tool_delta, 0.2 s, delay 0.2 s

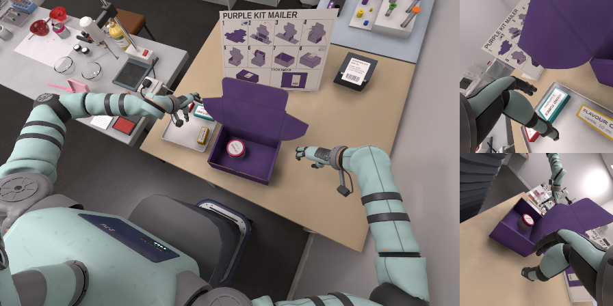R 163 668 188, -7 100 5, -82 -9 57, 36, tips 13 15 105, 18 64 105, 4 64 105. L -238 709 428, 4 100 3, -55 4 -83, 81, tips 12 7 104, 17 -86 105, 3 -86 105. Base. Camera 1623, -12 94 32, 99 13 0

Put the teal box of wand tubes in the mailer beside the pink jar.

R500499500500500500499t500500499i500500500m500500500 L497452529507497474499t500500500i500500500m500500500 B500500500
